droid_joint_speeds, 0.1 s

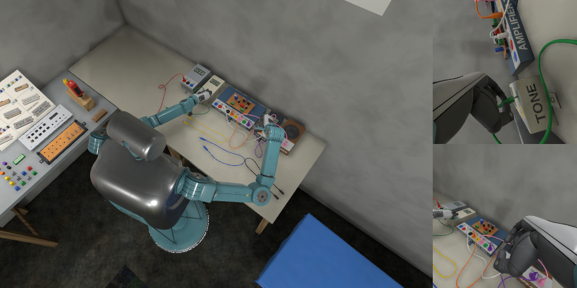R joints 39 57 -11 97 79 -75 25, 520 -347 264, -1 50 -87, 100 1 0, 10, tips 18 29 107, 18 65 108, 7 44 74. L joints 49 0 -42 48 -27 -23 -5, 719 79 82, 77 40 -49, -53 83 -15, 0, tips 18 -36 106, 19 -56 108, 7 -45 63. Torso joints 375. Base. Camera -206 -509 1527, 38 22 -90, 44 -90 -3

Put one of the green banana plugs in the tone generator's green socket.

[0.00, 0.00, 0.00, 0.00, 0.00, 0.00, -0.01, 0.90, 0.000, 0.000, 0.000, 0.000, 0.000, 0.000, 0.000, 0.000, 0.000, -0.03, -0.06, 0.04, -0.03, -0.13, 0.01, 0.06, 1.00, 0.000, 0.000, 0.000, 0.000, 0.000, 0.000, 0.000, 0.000, 0.000, 0.000, 0.000, 0.000, 0.00]
